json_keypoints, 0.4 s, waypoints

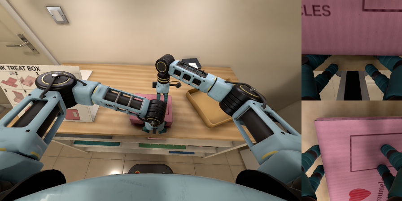R 482 -60 59, -18 1 -98, -98 7 18, 88, tips 19 -52 131, 19 52 131, -19 52 131, -19 -52 131. L 330 -18 23, 12 0 -99, -7 -100 -1, 46, tips 19 32 131, 19 -31 131, -19 -31 131, -19 31 131. Base. Head 0 54. Camera 127 0 557, 58 0 -82, 0 -100 0
{"right": {"points": [503.8, -61.7, 176.9, 535.3, -64.1, 49.2, 429.6, -56.7, 68.4], "thumb": [18.6, -51.9, 131.0], "index": [18.6, 52.0, 131.0], "middle": [-18.6, 51.9, 130.8], "ring": [-18.6, -52.3, 130.8]}, "left": {"points": [315.2, -18.0, 142.5, 327.3, -51.3, 23.2, 332.0, 14.8, 23.6], "thumb": [18.7, 31.5, 131.1], "index": [18.6, -30.9, 131.3], "middle": [-18.6, -31.0, 131.3], "ring": [-18.6, 31.2, 131.1]}, "base": [0.0, 0.0, 0.000], "head": [0.001, 0.950]}

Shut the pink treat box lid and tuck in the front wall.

{"right": {"points": [498.2, -60.9, 174.7, 524.9, -62.8, 48.9, 433.5, -56.9, 63.6], "thumb": [18.2, -42.7, 132.1], "index": [18.6, 51.7, 131.1], "middle": [-18.6, 51.4, 131.2], "ring": [-18.6, -41.1, 132.8]}, "left": {"points": [317.7, -18.9, 139.8, 330.2, -51.8, 20.5, 334.5, 12.9, 20.8], "thumb": [19.5, 32.2, 131.1], "index": [18.6, -28.6, 131.5], "middle": [-18.6, -31.7, 131.6], "ring": [-18.6, 31.4, 131.2]}, "base": [0.1, -0.1, 0.000]}
